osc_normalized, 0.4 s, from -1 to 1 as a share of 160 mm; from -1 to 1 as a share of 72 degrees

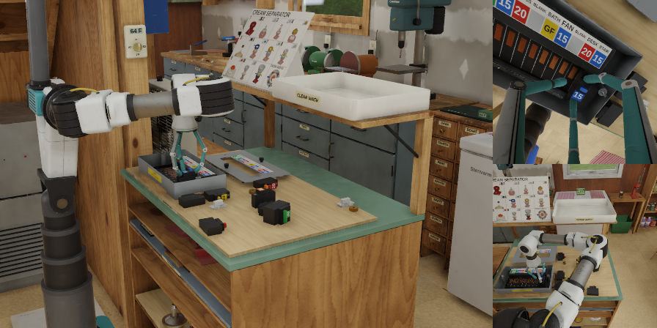R 422 -48 947, -1 0 -100, -1 -100 0, 42, tips 0 -25 198, 26 11 198, -26 11 198. Base. Camera -300 -1802 1558, 46 84 -30, 88 -48 -1

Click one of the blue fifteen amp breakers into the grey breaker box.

[-0.001, 0.002, 0.012, 0.000, 0.000, 0.000, 0.32, 0.000, -0.038, 0.005, 0.054, 0.037, 0.007, -0.046, 0.029, 0.007, 0.000, 0.000, 0.000]
